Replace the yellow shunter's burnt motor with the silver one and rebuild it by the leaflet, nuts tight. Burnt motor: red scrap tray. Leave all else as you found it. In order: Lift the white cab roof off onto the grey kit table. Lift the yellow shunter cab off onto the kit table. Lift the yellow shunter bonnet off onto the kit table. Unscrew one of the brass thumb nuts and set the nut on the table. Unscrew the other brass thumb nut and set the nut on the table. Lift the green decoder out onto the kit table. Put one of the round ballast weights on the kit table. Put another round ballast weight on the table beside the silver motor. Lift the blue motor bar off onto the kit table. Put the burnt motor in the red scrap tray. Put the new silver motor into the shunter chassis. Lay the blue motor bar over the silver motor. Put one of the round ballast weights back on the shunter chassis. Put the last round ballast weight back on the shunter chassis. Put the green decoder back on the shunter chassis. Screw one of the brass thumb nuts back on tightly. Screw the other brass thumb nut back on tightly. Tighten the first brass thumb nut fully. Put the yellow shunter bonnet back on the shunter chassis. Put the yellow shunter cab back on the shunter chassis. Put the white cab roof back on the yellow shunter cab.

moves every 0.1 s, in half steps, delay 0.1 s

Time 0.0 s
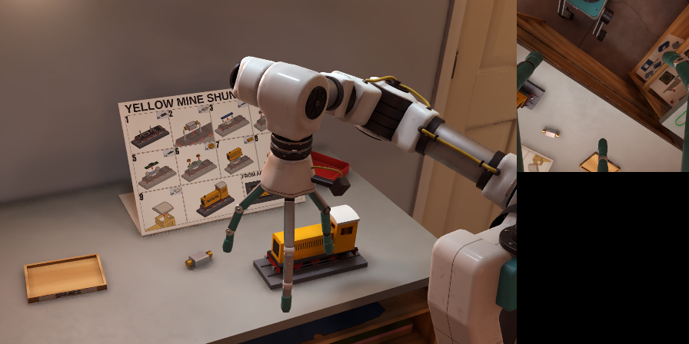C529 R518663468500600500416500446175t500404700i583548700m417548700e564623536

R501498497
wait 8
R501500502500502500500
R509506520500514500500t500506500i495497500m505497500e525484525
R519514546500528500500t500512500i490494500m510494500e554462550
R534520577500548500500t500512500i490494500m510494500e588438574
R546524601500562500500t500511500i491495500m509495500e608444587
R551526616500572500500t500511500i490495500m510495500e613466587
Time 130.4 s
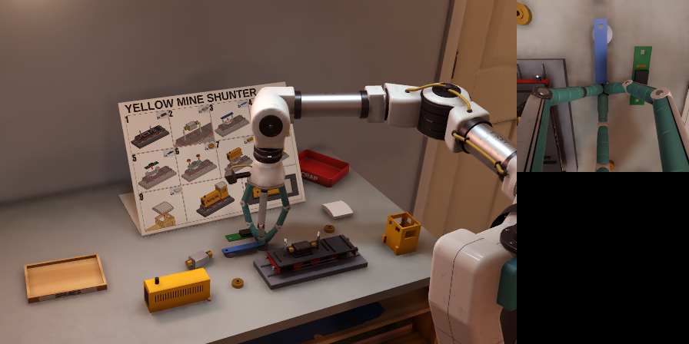C529 R514714560500600500511500599004t500493698i507504698m491505699e602636569

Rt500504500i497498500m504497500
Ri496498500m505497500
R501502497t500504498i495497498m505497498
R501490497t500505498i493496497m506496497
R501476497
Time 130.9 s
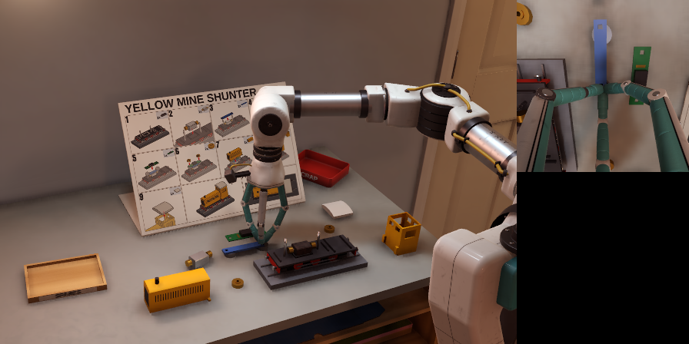C529 R514713560500600500511500599000t500495699i505503699m495503700e602636569

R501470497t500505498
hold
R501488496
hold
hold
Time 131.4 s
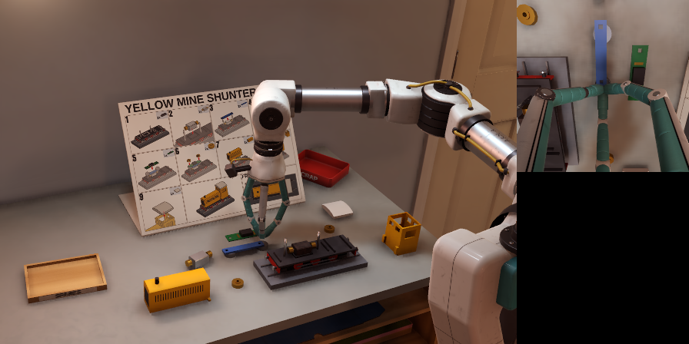C529 R514710560500600500511500599000t500495699i505503699m495503700e603635568

R509478489502492499500t500504499i495497498m505497498
R522458478502482499500t500496500i502501499m498501499
R542442461500468500500t500484500i513507500m487507500
R558436445500454500500t500478500i519510500m482511500
R571440435500444500500i517509501m484509501
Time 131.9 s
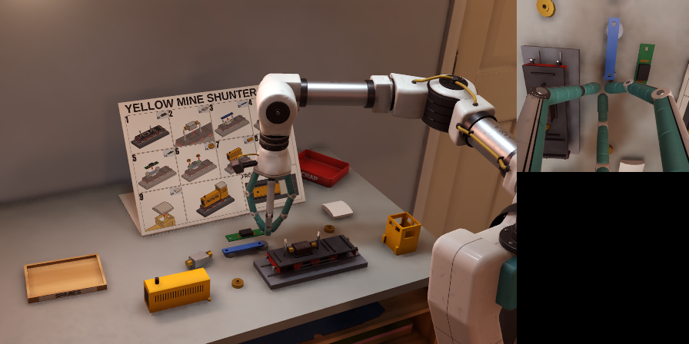C529 R518704556500600500501500600016t500485699i512507699m488507699e605632569

R576442431500440500500t500491500
R573450434500444500500
R561458442499452498500
R542472461499468498500
R520484479499482498500
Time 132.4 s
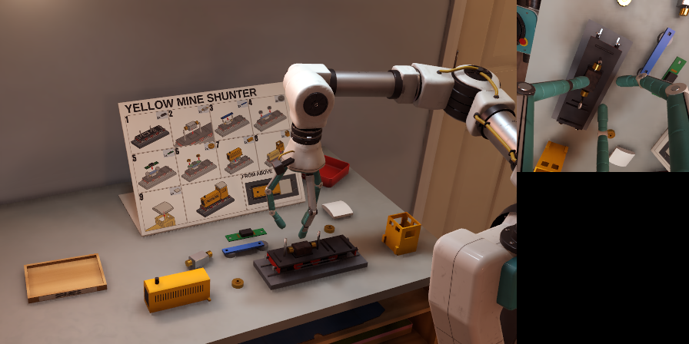C529 R532694544500600501464499593043t500471699i525514700m476514700e616627572

R507494489
hold
hold
hold
R499528498
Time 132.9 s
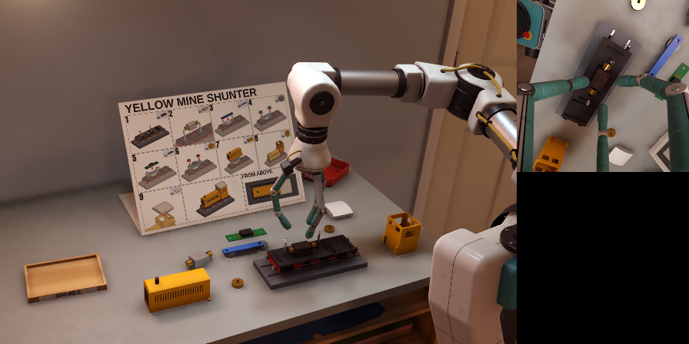C529 R533693543500600501459499591044t500471699i525514700m476514700e617626572

R499556498
R499572498e504534507
R499562498
R501540497
hold
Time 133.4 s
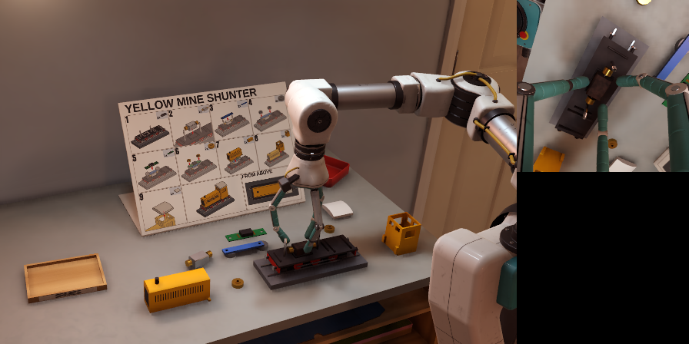C529 R534703543500600500459500591044t500471699i525514700m476514700e617631573

R499506498
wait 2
Rt500502500i497499500m503498500
Rt500508500i495498500m505497500
Rt500505500m505497500
Rt500505500i496497500m505497500
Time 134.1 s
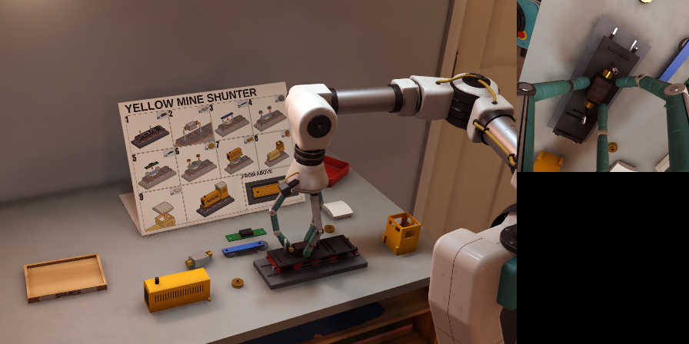C529 R534705543500600501459500591038t500474699i522513699m478512700e617632573

Rt500499500i496497500
Rt500505499i496497499m506497498
Rt500506498i495497498m507496497
Rt500508498
Rm502496499
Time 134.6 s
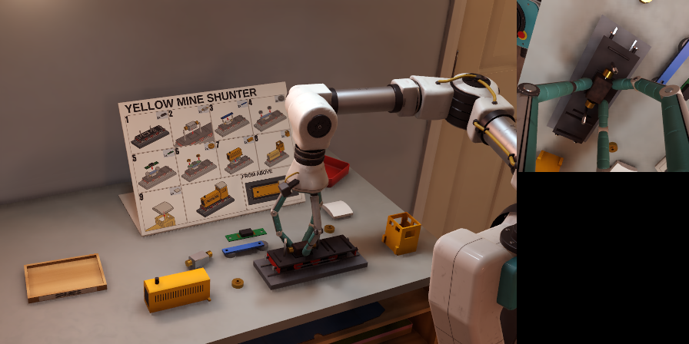C529 R534705543500600501459500591029t500477699i517511699m484511699e617632573

Rt500506499i499497500m501495500
Ri499496500
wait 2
R499476496
R499454496i500496499m500495499
R499428498
R503418503500504500500
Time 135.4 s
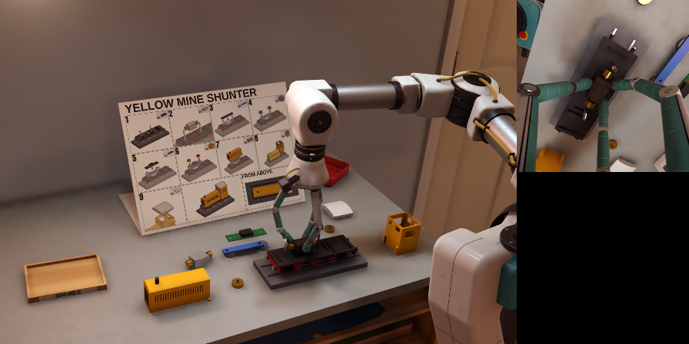C529 R533701543500600500459500591027t500477700i516510699m484510699e617631573

R514420525500522500500t500507498i500495499m501495499
R528430554500544500500m501494499
R542446589500570500500
R552464613499588498500e576484509
R557478629499600498500
